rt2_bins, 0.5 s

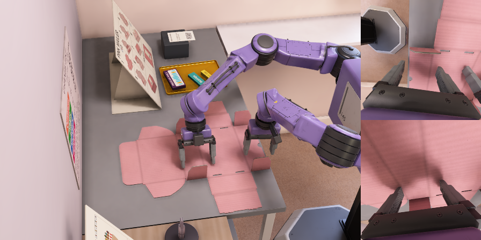R 615 -51 19, -2 37 -93, -100 -5 0, 93. L 408 -42 56, 5 0 -100, 100 -6 5, 80. Camera 804 992 1186, -9 -73 -68, -99 13 0

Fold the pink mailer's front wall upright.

0 128 128 128 128 128 128 0 129 138 127 130 125 111 37
